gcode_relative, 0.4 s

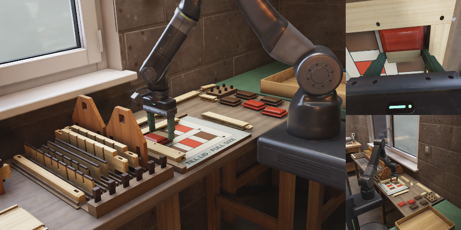R 486 200 838, 0 0 -100, 100 -1 0, 79. Base. Camera -434 1043 1359, 67 -66 -35, -71 -70 -6

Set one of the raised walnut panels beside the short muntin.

G91 G1 X3.4 Y-24.9 Z34.2 A-0.1 B0.1 C0.0 S84.8
